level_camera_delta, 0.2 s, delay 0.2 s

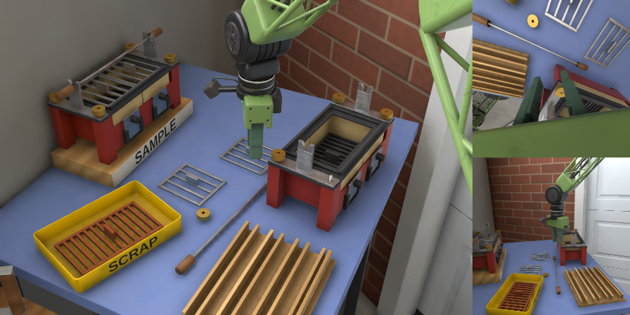R 41 649 876, 1 100 0, -7 0 100, 34. Base. Camera 797, 1 60 80, 100 -1 0

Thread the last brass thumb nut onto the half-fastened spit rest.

R473521492499431501503 B500500500
